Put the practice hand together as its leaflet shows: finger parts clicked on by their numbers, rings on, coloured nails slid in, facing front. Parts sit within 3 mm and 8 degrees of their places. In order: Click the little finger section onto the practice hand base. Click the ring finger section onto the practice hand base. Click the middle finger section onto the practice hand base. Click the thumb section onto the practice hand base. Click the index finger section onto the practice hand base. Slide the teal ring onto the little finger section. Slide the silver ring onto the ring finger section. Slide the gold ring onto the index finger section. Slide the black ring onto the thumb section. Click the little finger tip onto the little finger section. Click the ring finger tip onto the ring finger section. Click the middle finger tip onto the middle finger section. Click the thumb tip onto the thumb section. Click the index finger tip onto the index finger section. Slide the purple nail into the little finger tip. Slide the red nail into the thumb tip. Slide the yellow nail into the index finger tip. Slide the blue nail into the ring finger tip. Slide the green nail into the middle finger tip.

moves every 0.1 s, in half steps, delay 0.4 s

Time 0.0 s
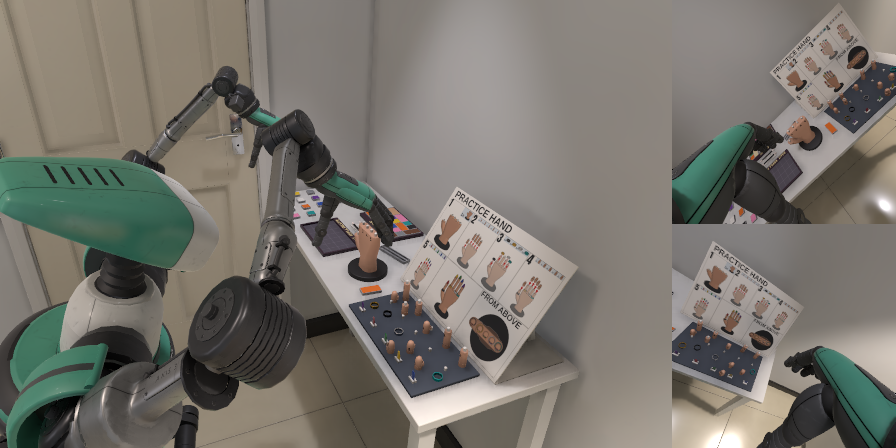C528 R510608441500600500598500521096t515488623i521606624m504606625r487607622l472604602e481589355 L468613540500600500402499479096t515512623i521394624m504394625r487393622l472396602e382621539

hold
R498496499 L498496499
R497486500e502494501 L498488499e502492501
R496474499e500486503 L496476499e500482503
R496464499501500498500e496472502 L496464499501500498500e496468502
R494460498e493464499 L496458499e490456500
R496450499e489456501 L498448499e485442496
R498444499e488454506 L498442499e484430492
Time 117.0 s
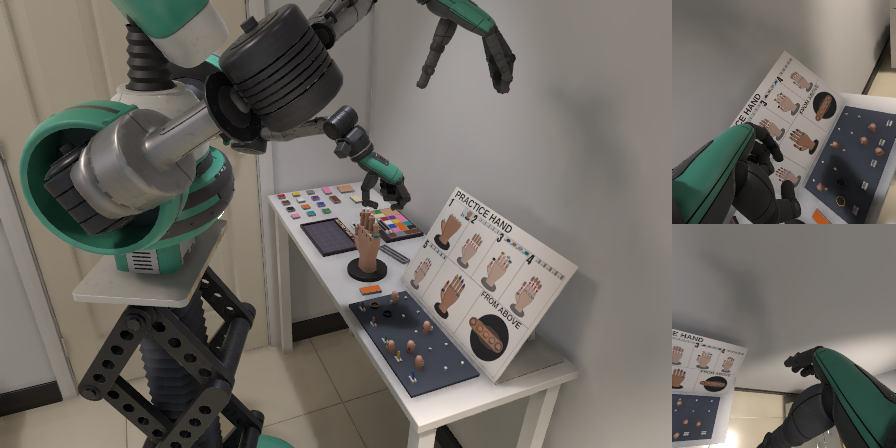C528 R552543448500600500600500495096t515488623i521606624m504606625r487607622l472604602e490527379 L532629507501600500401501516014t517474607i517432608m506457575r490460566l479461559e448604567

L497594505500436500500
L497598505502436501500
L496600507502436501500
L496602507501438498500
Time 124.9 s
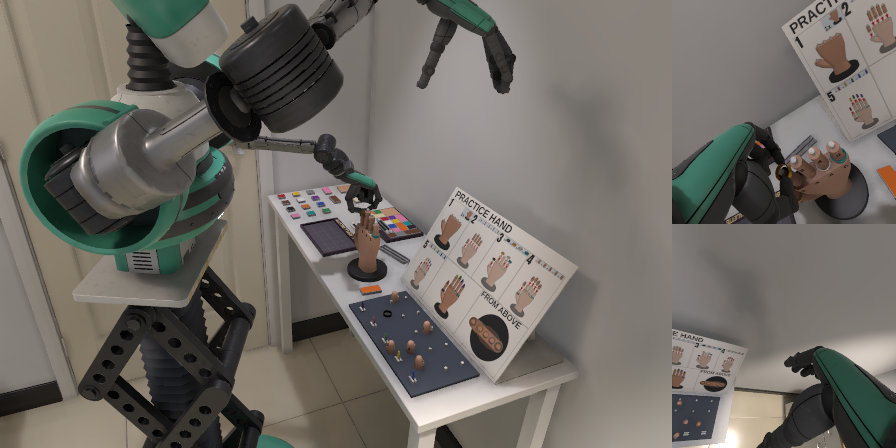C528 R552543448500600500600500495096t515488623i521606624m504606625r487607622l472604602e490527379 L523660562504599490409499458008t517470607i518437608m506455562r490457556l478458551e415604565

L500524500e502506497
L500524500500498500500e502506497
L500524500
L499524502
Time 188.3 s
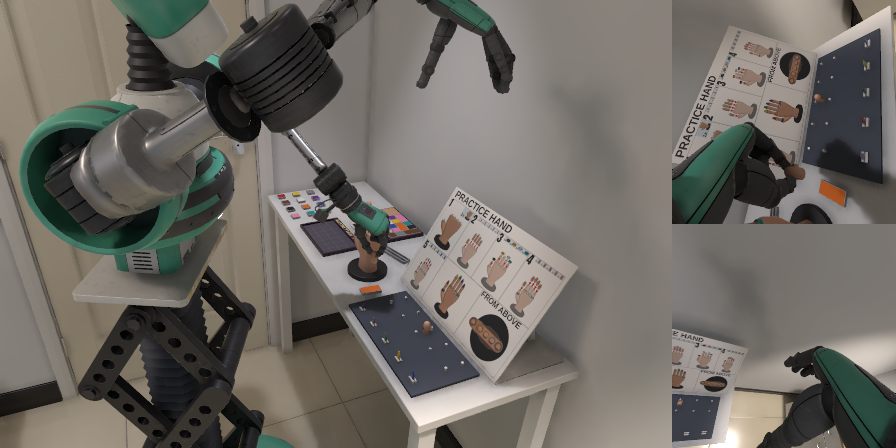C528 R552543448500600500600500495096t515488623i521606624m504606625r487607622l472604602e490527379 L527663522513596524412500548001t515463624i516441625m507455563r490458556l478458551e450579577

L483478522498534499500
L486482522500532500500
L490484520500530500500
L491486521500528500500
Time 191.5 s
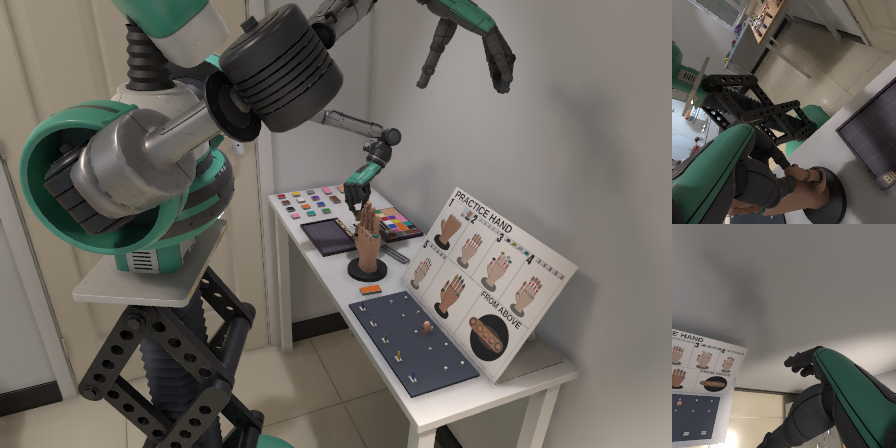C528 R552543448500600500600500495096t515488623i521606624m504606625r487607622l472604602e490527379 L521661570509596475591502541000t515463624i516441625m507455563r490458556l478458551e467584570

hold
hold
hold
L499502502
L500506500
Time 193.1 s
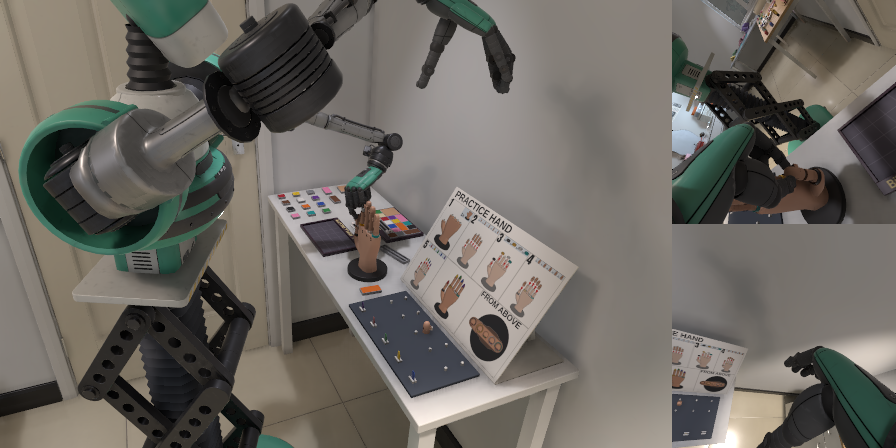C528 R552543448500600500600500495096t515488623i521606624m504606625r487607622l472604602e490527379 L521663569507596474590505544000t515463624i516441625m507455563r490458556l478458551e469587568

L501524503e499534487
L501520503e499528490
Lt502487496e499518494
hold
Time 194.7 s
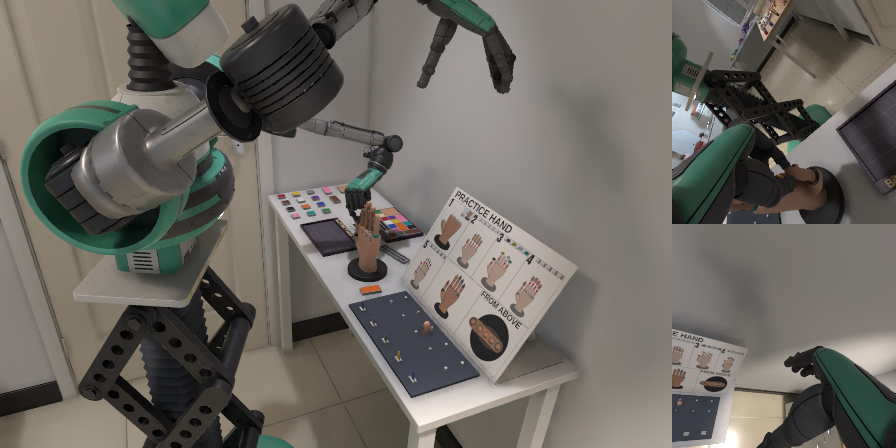C528 R552543448500600500600500495096t515488623i521606624m504606625r487607622l472604602e490527379 L521665569507596474590506544000t515463624i516440625m507455563r490457556l478458551e468592566

Lt500501500i500499500
L500496500t500502500i500498500
Lt501502500i500498500
Lt501503500i500497500
Lt500507500i499495500m500502503r500502504l501502502
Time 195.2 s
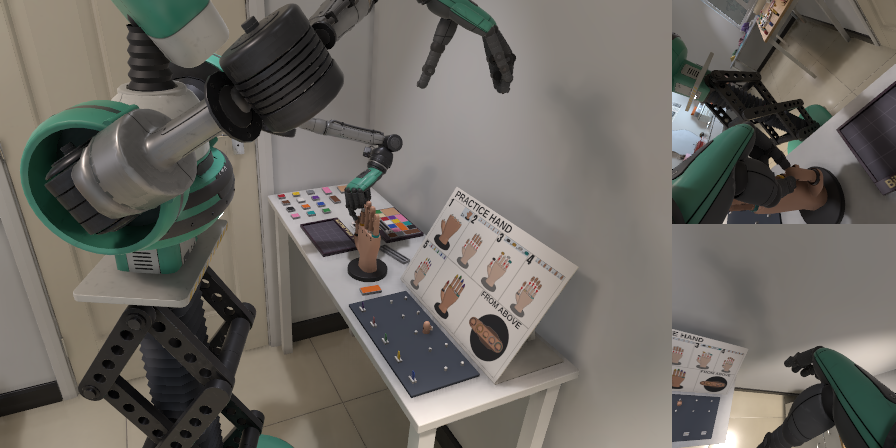C528 R552543448500600500600500495096t515488623i521606624m504606625r487607622l472604602e490527379 L521664569507596474590506544001t514464624i516440625m507455563r490457556l478458551e468592567

Lt500507500i499496500m500501504r500501503l500501503
Lm499501507r500502507l501502505
Lm499500504l500501503
Lr500500504
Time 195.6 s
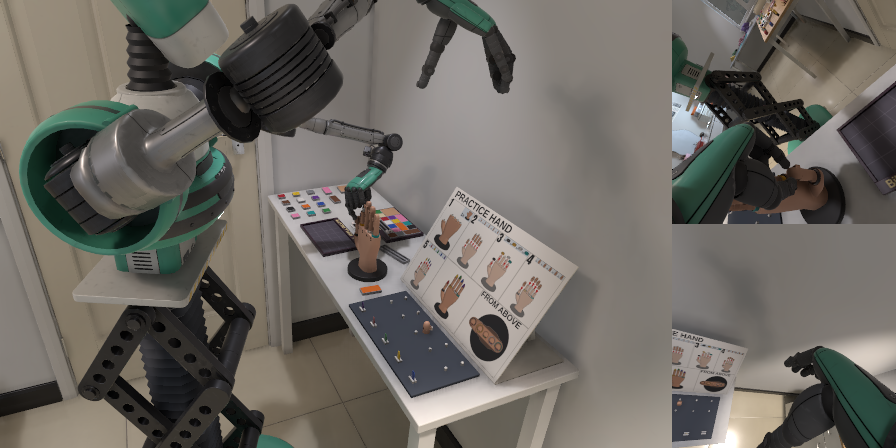C528 R552543448500600500600500495096t515488623i521606624m504606625r487607622l472604602e490527379 L521664569507596474590506544005t515466624i516437625m507455563r490457556l478458551e468591567

Lm500501504r500500502l500500502
Lr500500502
Lr500500502
Lm500500502r500500502l500500502
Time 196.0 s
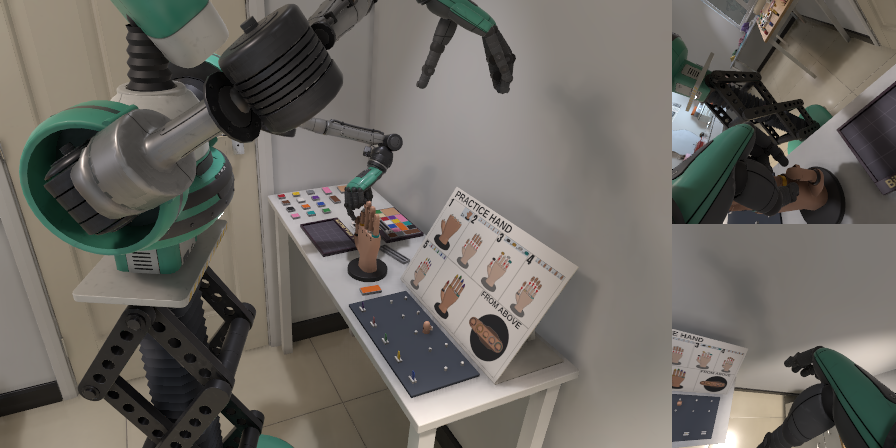C528 R552543448500600500600500495096t515488623i521606624m504606625r487607622l472604602e490527379 L521664569507596474590506544012t515472624i515433625m506456569r490459563l478460556e468592567

Lm500499502
Lr500501501l501500501
L500496500
L500478500l501501501
L500454500
L498424499
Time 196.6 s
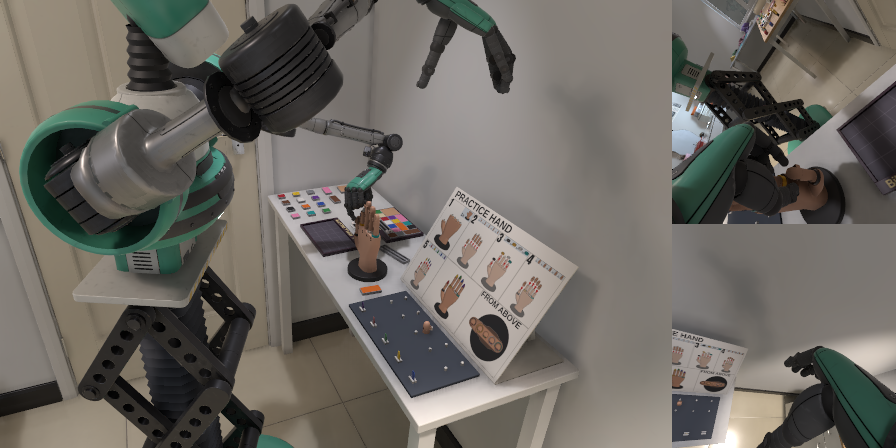C528 R552543448500600500600500495096t515488623i521606624m504606625r487607622l472604602e490527379 L521664569507596474590506544012t515473624i515433625m506457573r490459566l478460559e468592567

L499404497499498502500
L504400486500486500500
L510412470502472501500
L518440450503452502500
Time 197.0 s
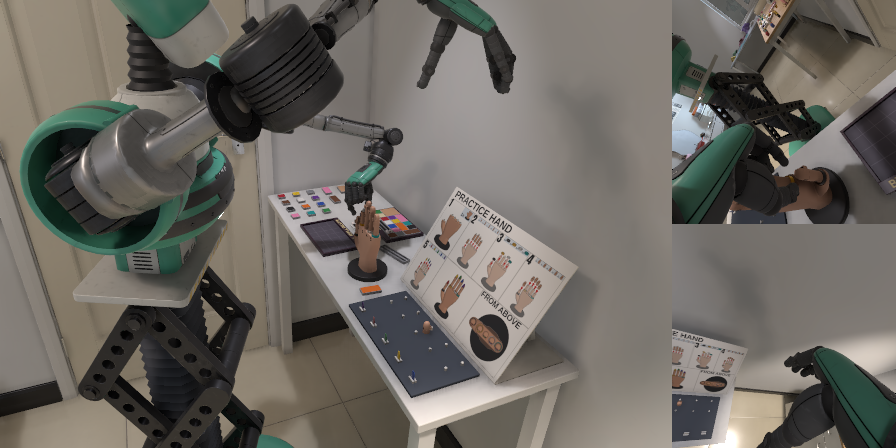C528 R552543448500600500600500495096t515488623i521606624m504606625r487607622l472604602e490527379 L521660569507596474590505544013t515473624i515433625m506457574r490460566l479461560e467590568

L525470435502434504500
L529492426502424504500
L530502424502424504500
L530508424502424504500
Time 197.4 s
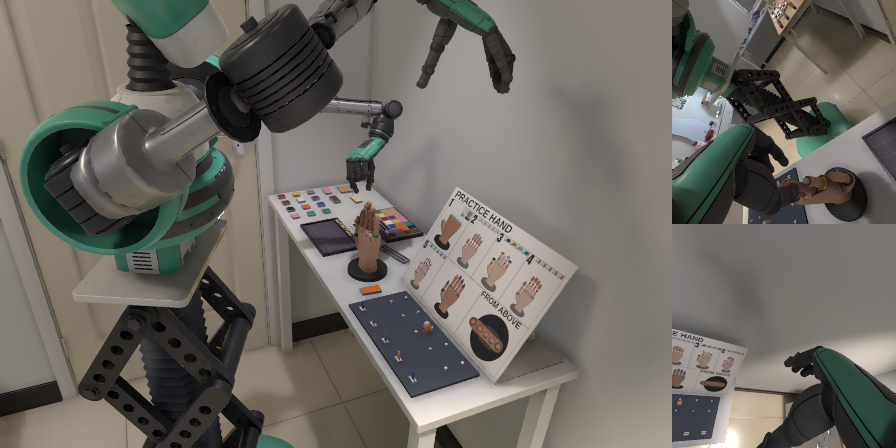C528 R552543448500600500600500495096t515488623i521606624m504606625r487607622l472604602e490527379 L523640565510597477583505555013t515473624i515433625m506457574r490460566l479461560e462583572

L530512424501424506500
L532516425501422506500
L532518425500422504500
L533522426500422504500
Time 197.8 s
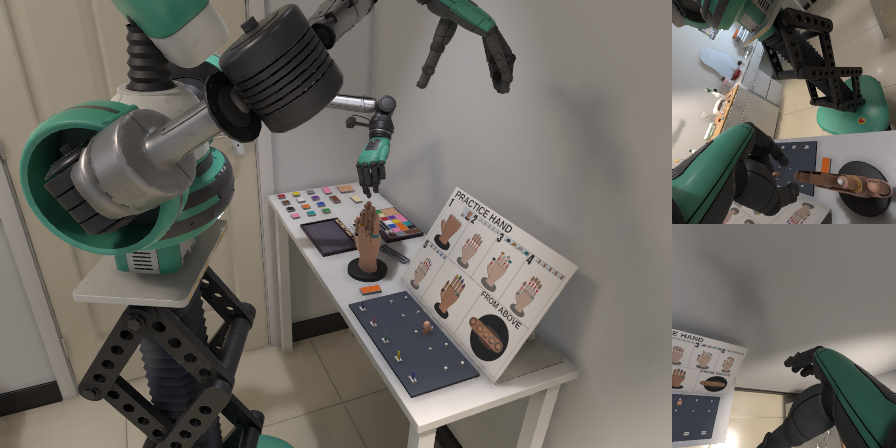C528 R552543448500600500600500495096t515488623i521606624m504606625r487607622l472604602e490527379 L529638551517598487547504588013t515473624i515433625m506457574r490460566l479461560e455579575

L533526426500424504500
L533528426500424504500
L532528428497424505500
L532530428497426505500e523528491
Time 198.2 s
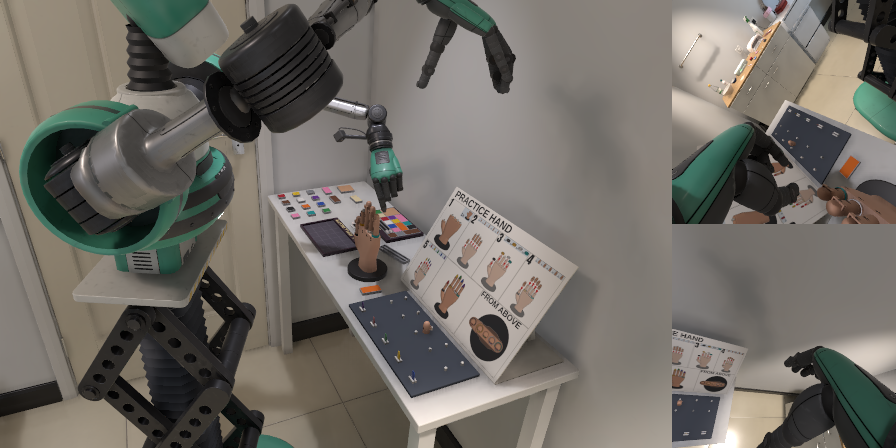C528 R552543448500600500600500495096t515488623i521606624m504606625r487607622l472604602e490527379 L535641537516599498495503600013t515473624i515433625m506457574r490460566l479461560e451574577

L532532428498428503500
L533536426496426502500
L532540428496424502500
L534544429494424501500
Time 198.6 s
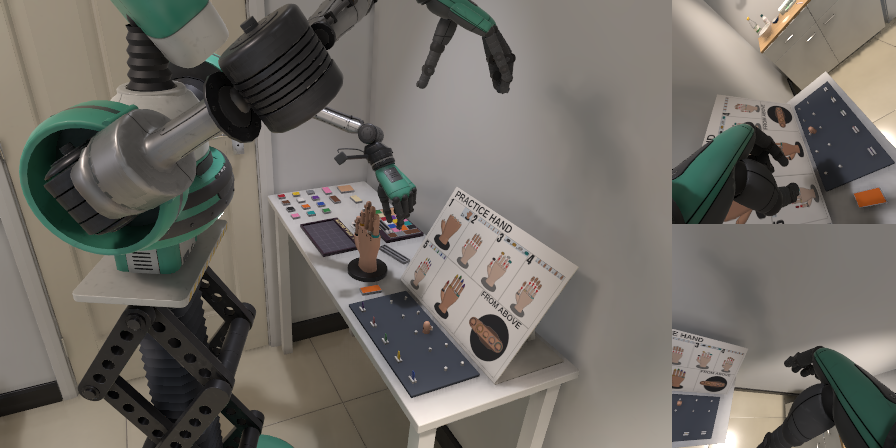C528 R552543448500600500600500495096t515488623i521606624m504606625r487607622l472604602e490527379 L541647523510599505446501584013t515473624i515433625m506457574r490460566l479461560e451577577

L536546430496424500500
L535554432496426500500
L535560432496426500500
L531572434494428501500
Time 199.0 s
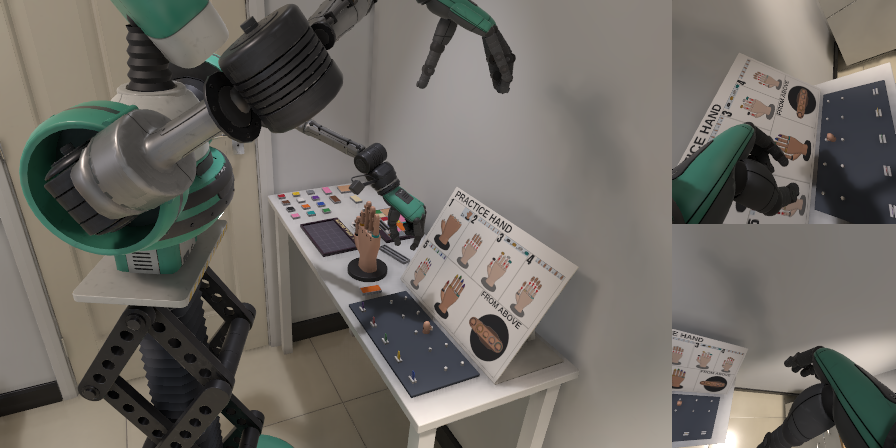C528 R552543448500600500600500495096t515488623i521606624m504606625r487607622l472604602e490527379 L547654509503600506412500547013t515473624i515433625m506457574r490460566l479461560e459587572

L529580438497432501500
L524588449497444501500
L517588459498456499500
L509578475499474497500
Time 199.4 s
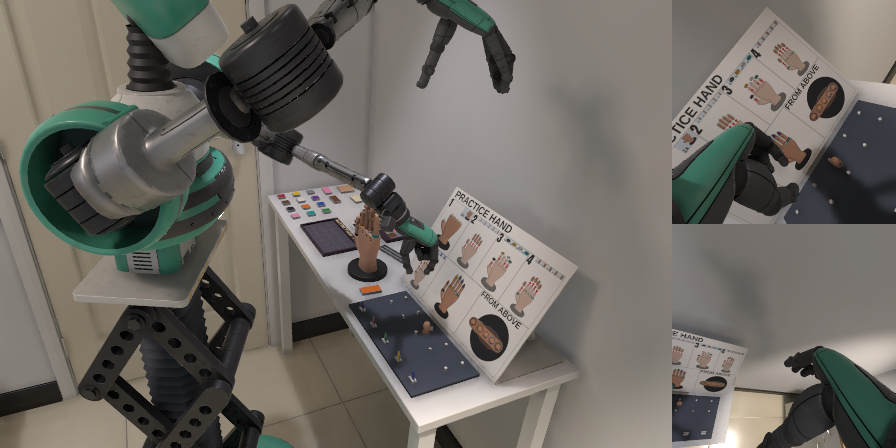C528 R552543448500600500600500495096t515488623i521606624m504606625r487607622l472604602e490527379 L554665495500600503400500498013t515473624i515433625m506457574r490460566l479461560e468606558

L503560488501486498500
L499536497
Le503498495
hold
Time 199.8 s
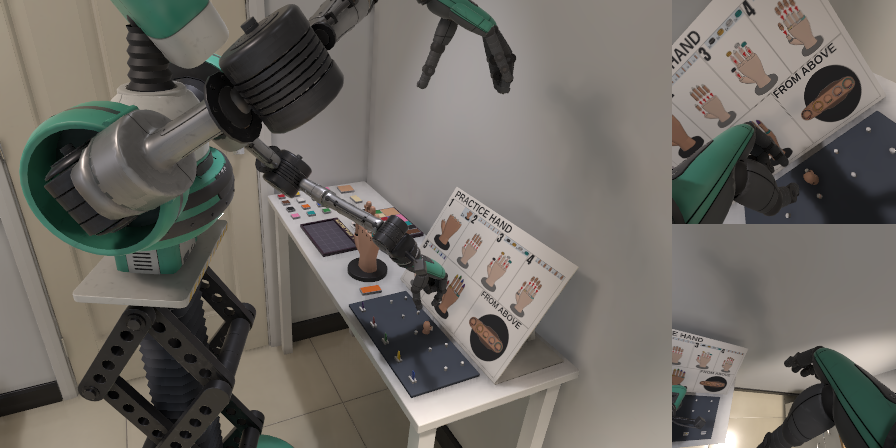C528 R552543448500600500600500495096t515488623i521606624m504606625r487607622l472604602e490527379 L558681485499600500407499463013t515473624i515433625m506457574r490460566l479461560e474619538

hold
hold
L501508498
L500516500501500498500
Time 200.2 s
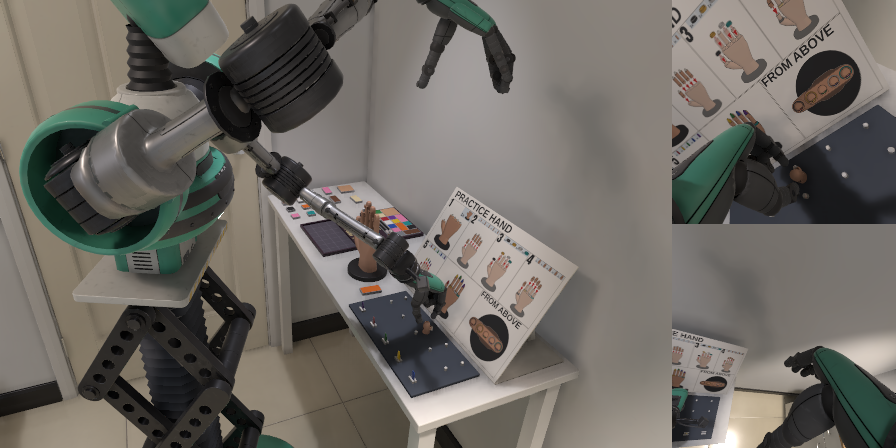C528 R552543448500600500600500495096t515488623i521606624m504606625r487607622l472604602e490527379 L558687484499600500408499460013t515473624i515433625m506457574r490460566l479461560e474622533

L500520500
L499516502
L500512500
L500508500
L500504500
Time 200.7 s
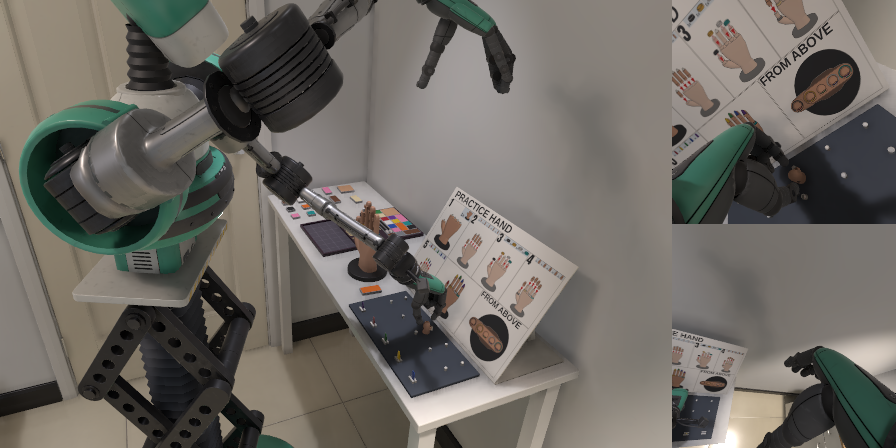C528 R552543448500600500600500495096t515488623i521606624m504606625r487607622l472604602e490527379 L559689484500600500408500460013t515473624i515433625m506457574r490460566l479461560e475622533

hold
hold
Lt500495500i500506500
hold
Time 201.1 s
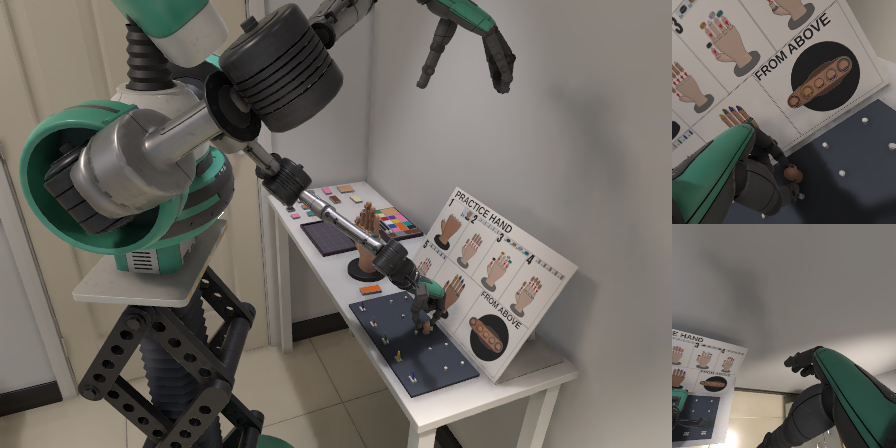C528 R552543448500600500600500495096t515488623i521606624m504606625r487607622l472604602e490527379 L559692484500600501408500460013t515473624i515433625m506457574r490460566l479461560e474622532

Lt500495500i501506500
Lt500495500i501506500
Lt500495500i501506500
Lt500499499i500502499
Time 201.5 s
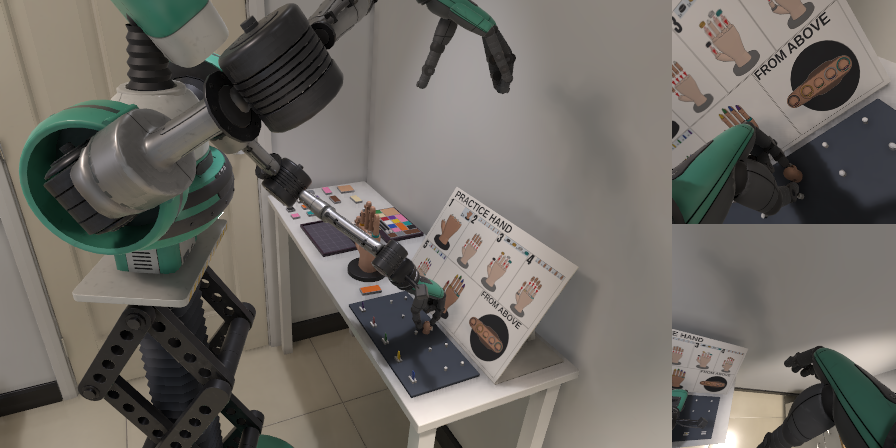C528 R552543448500600500600500495096t515488623i521606624m504606625r487607622l472604602e490527379 L559692484500600501408500460009t515471625i515436626m506457574r490460566l479461560e474623532

Lt501494498i501506498m500500499r500500499l500500499
Lt501492497i501508497m500500497r500500497l500500498
L500498500t501490497i502510497l501500497
L500492500t501490497i502510496m500500497r500500497
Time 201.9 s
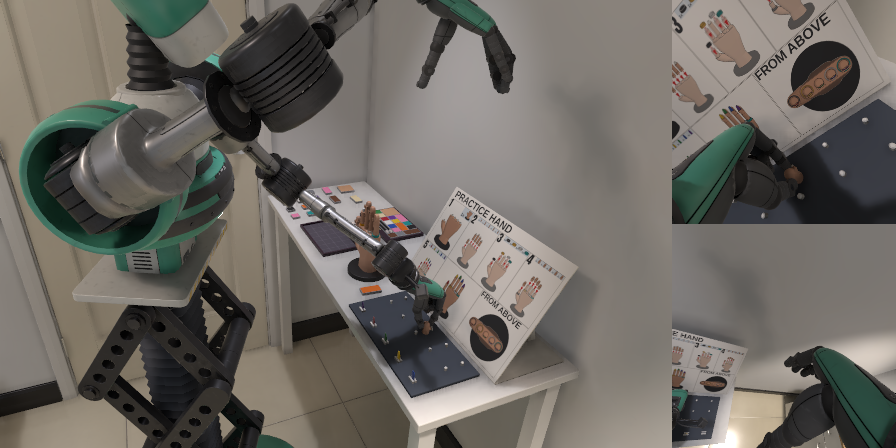C528 R552543448500600500600500495096t515488623i521606624m504606625r487607622l472604602e490527379 L559692484500600501408501460003t515467625i516441626m506457574r490460566l479461560e474623532

L500486500t501489497i502511496m500500497r500500497l501499497
L500482500t501488497i501512496m500500497r500500497
L500486500t501486496i501512496m500500497r500500497l500500498
Li502513495m500500497r500500497l500500498
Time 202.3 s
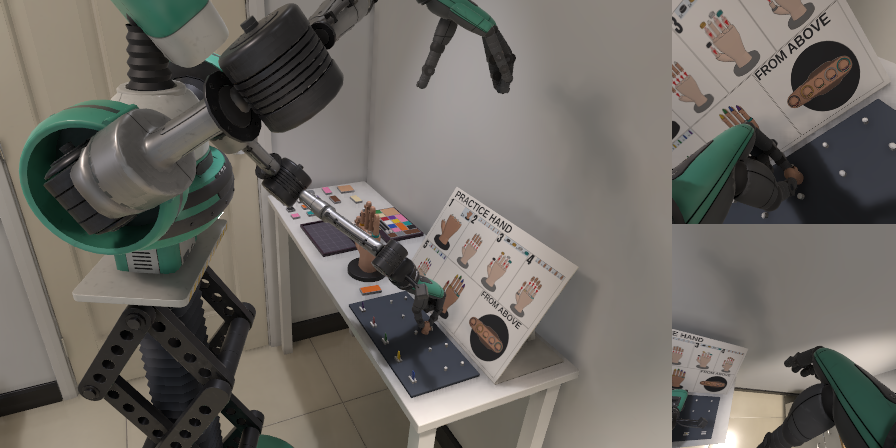C528 R552543448500600500600500495096t515488623i521606624m504606625r487607622l472604602e490527379 L559692484500600501408500460001t515466624i516442625m506456571r490460564l479461557e474623532

hold
Lm500500497r500499497l500499498
hold
L500496500t502486495m500500497l500499498
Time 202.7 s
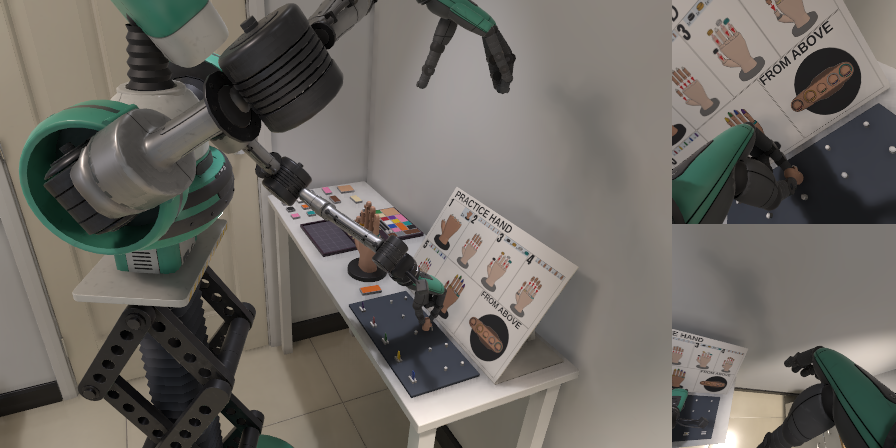C528 R552543448500600500600500495096t515488623i521606624m504606625r487607622l472604602e490527379 L559689484500600501408501460001t515465624i516442625m507456568r490460561l479461555e474622533

L498478503500504500500
L496456507500510500500m500499498r500499499l500499499
L489432521500524500500
L483418537500542500500
L476416551501556498500t502487496r499498499e474436607
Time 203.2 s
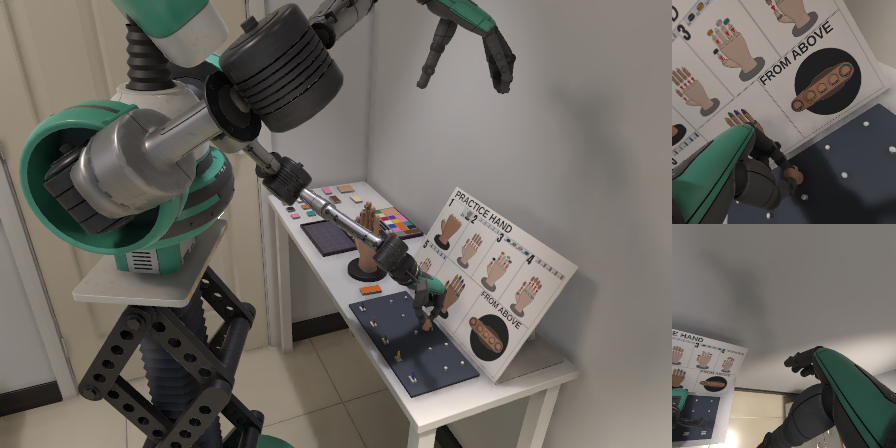C528 R552543448500600500600500495096t515488623i521606624m504606625r487607622l472604602e490527379 L559689484500600501408500460001t515465624i516443625m507456565r490460557l478460552e474622533

L473422556501566498500
L471430560500572500500
L471436562498574499500
L471442562498574499500
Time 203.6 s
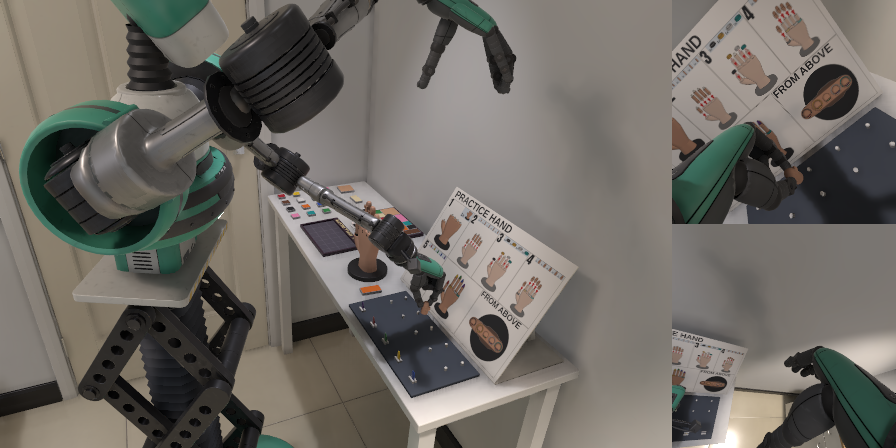C528 R552543448500600500600500495096t515488623i521606624m504606625r487607622l472604602e490527379 L557677488500600501403501475001t515465624i516442625m507455563r490459557l478459551e472617543

L472446565498574499500
L473450564497574501500
L475452565497572501500
L475456565497572501500
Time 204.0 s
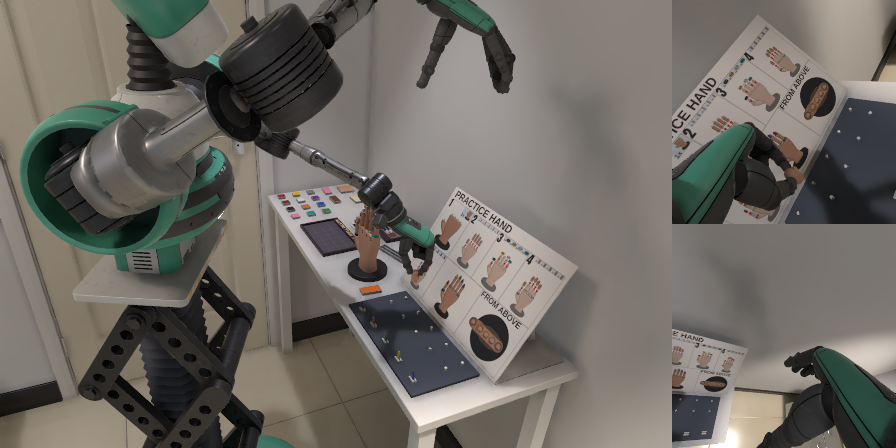C528 R552543448500600500600500495096t515488623i521606624m504606625r487607622l472604602e490527379 L551663500502600501402501522001t515465624i516443625m507455563r490457556l478459551e465601563

L474456566497572498500
L474458566497574498500
L472460565496576500500
L472464565497578501500
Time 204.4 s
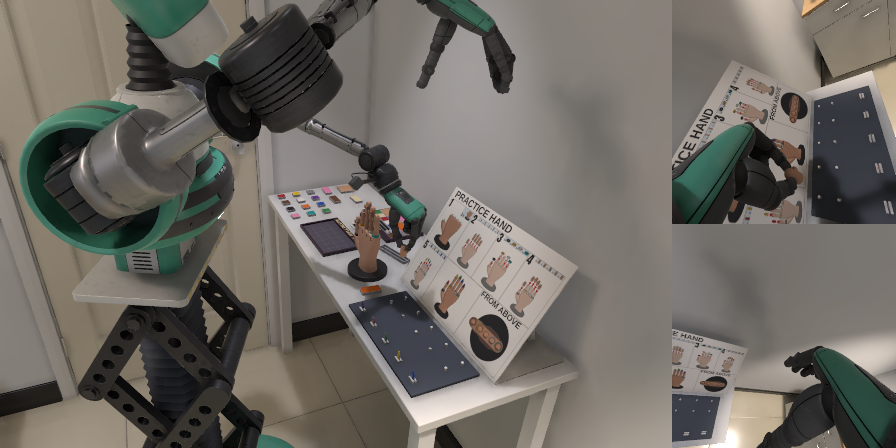C528 R552543448500600500600500495096t515488623i521606624m504606625r487607622l472604602e490527379 L545654513502600500425502566001t515465624i516443625m507455563r490457556l478459551e458585573

L472466565497576501500
L472466565497576501500
L472468565498576503500
L472472565499576502500
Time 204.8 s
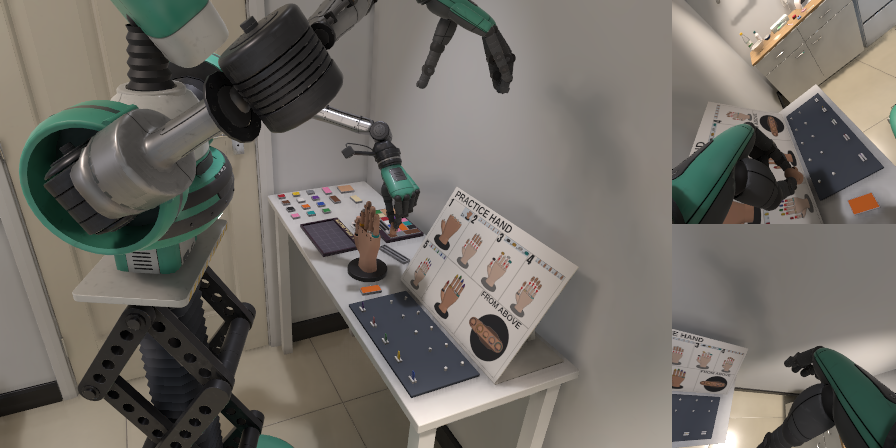C528 R552543448500600500600500495096t515488623i521606624m504606625r487607622l472604602e490527379 L540645526503600497466503594001t515465624i516443625m507455563r490457556l478459551e456580575

L471474567501576503500
L471476567501576503500e540500483
L472480565500576504500e536490485
L476486556501566503500e528470494
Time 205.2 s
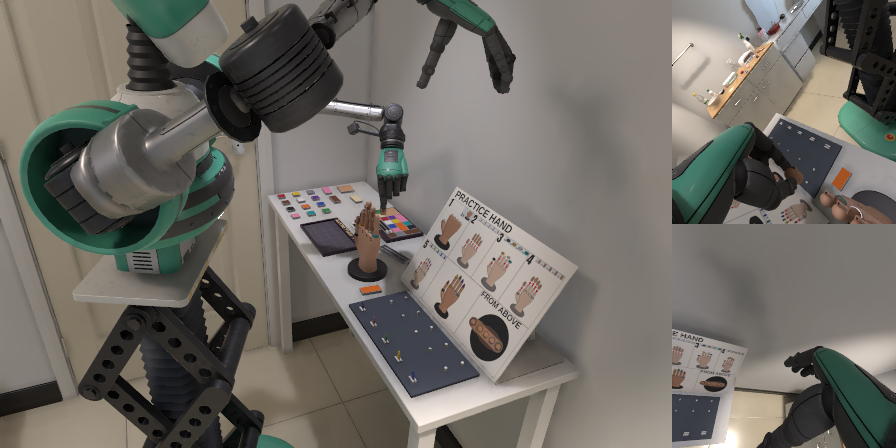C528 R552543448500600500600500495096t515488623i521606624m504606625r487607622l472604602e490527379 L534639539501600494518506598001t515465624i516443625m507455563r490457556l478459551e460582573

L481492545501556503500e520454499
L482494538501548503500e519444500
L484516532499538502500e513460499
L490550522499524502500e512490493
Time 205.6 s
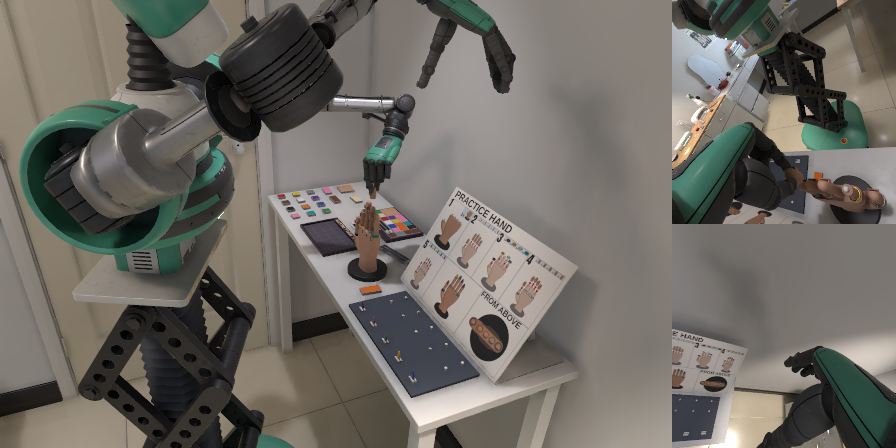C528 R552543448500600500600500495096t515488623i521606624m504606625r487607622l472604602e490527379 L529634552497600494564507576001t515465624i516443625m507455563r490457556l478459551e467582570

L494568513502512501500
L500562504
L500538500
hold
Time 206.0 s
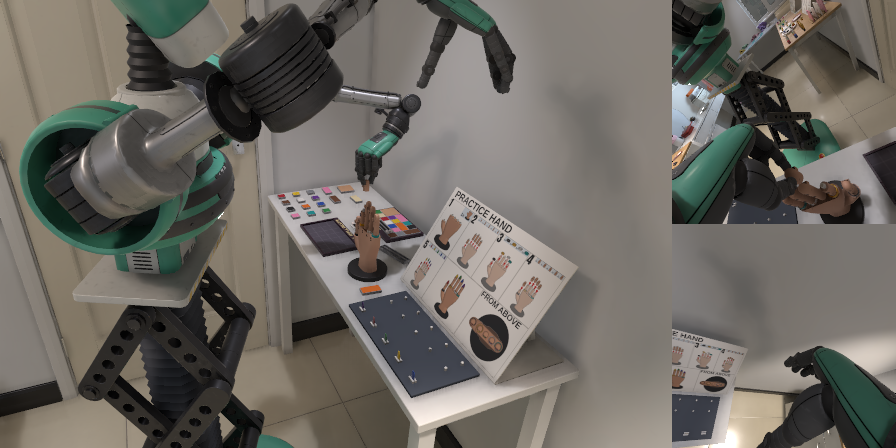C528 R552543448500600500600500495096t515488623i521606624m504606625r487607622l472604602e490527379 L525633560494600495586508550001t515465624i516443625m507455563r490457556l478459551e470573570

L498502499
hold
hold
L501502503
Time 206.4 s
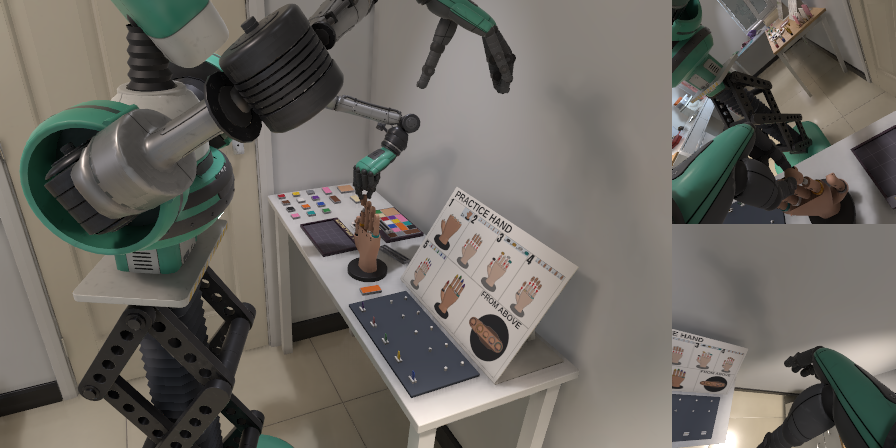C528 R552543448500600500600500495096t515488623i521606624m504606625r487607622l472604602e490527379 L524645562493600495589508545001t515465624i516443625m507455563r490457556l478459551e473576568

L502506504
hold
hold
hold
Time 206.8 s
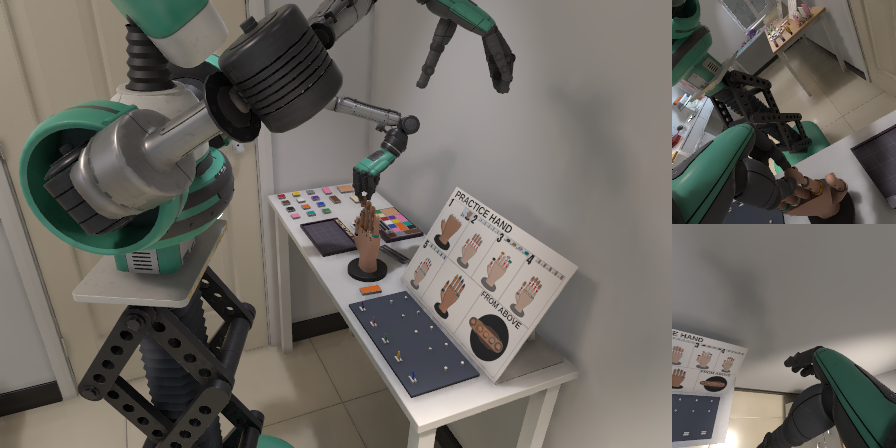C528 R552543448500600500600500495096t515488623i521606624m504606625r487607622l472604602e490527379 L524645562493600496589508545001t515465624i516443625m507455563r490457556l478459551e473576568

L501502498
L501504498
L500508500
L500508500
L500506500
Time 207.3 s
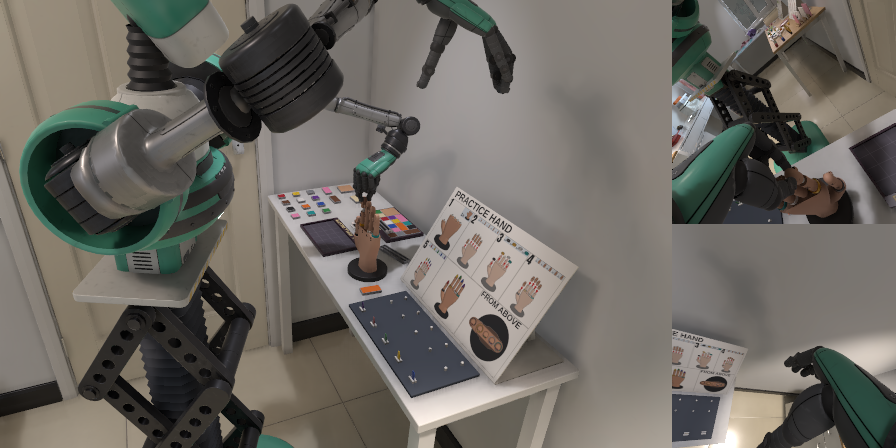C528 R552543448500600500600500495096t515488623i521606624m504606625r487607622l472604602e490527379 L524646562493600496589508545001t515465624i516443625m507455563r490457556l478459551e473576568

hold
hold
hold
L500508500
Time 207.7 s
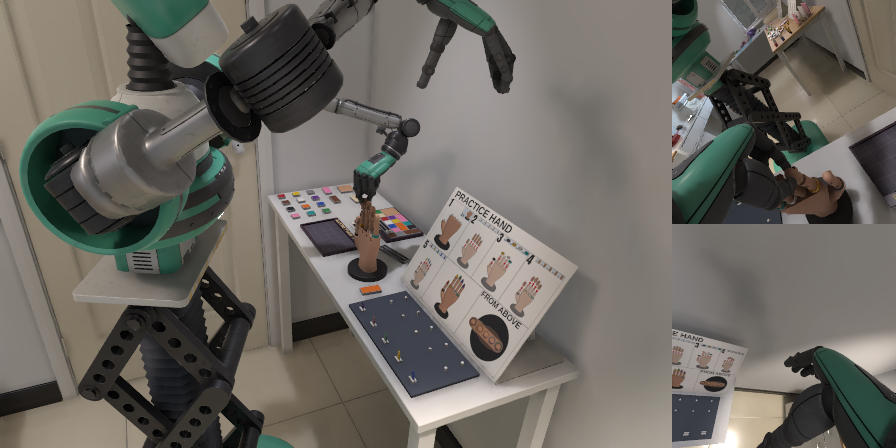C528 R552543448500600500600500495096t515488623i521606624m504606625r487607622l472604602e490527379 L525648562493600496589508545001t515465624i516443625m507455563r490457556l478459551e474577568

L500516500
L500520500
L501524503
L501524503
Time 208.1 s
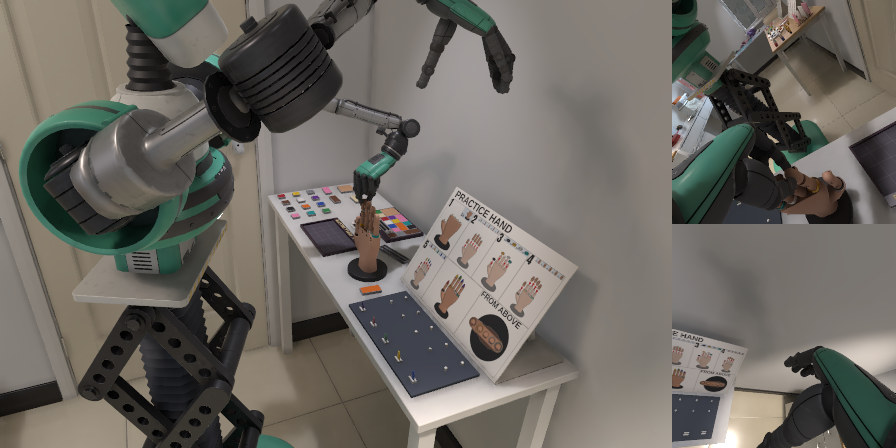C528 R552543448500600500600500495096t515488623i521606624m504606625r487607622l472604602e490527379 L525648562493600496589508545001t515465624i516443625m507455563r490457556l478459551e474577568

L501520503
hold
hold
L501510503
